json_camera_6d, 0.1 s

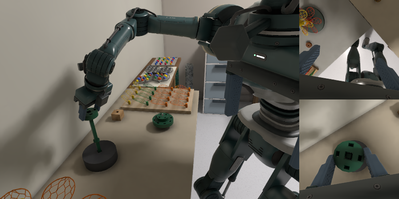R -203 43 648, -35 67 66, 55 -43 72, 55. L 155 40 269, 8 88 46, -29 -42 86, 110. Base. Camera 518, -9 -88 -46
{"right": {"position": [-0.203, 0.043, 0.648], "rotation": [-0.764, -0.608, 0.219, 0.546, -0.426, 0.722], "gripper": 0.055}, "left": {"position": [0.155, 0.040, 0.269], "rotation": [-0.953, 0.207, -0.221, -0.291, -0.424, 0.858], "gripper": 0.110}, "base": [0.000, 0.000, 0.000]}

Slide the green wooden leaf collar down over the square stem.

{"right": {"position": [-0.201, 0.065, 0.660], "rotation": [-0.764, -0.608, 0.218, 0.545, -0.426, 0.722], "gripper": 0.049}, "left": {"position": [0.155, 0.040, 0.269], "rotation": [-0.953, 0.207, -0.221, -0.291, -0.424, 0.858], "gripper": 0.110}, "base": [0.000, 0.000, 0.000]}
